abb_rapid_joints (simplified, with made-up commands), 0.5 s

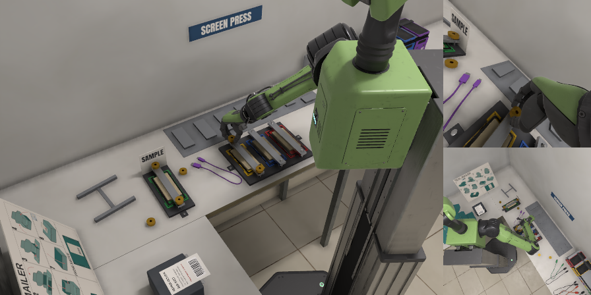R joints -38 49 109 -53 82, 289 -442 50, 0 -1 -100, 72 -70 1, 18, tips 14 31 124, 25 63 124, 5 64 124, -10 41 60. Torso joints 831. Base. Camera 350 705 1128, -1 -71 -70, -100 3 -1
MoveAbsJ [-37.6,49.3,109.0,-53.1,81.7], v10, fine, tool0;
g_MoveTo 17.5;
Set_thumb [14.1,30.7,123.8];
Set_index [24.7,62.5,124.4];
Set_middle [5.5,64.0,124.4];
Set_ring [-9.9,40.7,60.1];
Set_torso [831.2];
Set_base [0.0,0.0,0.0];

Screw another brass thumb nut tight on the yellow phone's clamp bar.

MoveAbsJ [-29.1,42.3,109.2,-72.9,91.0], v200, fine, tool0;
g_MoveTo 2.1;
Set_thumb [20.5,62.8,109.0];
Set_index [21.8,49.5,119.7];
Set_middle [5.3,50.5,118.4];
Set_ring [-9.9,42.1,56.3];
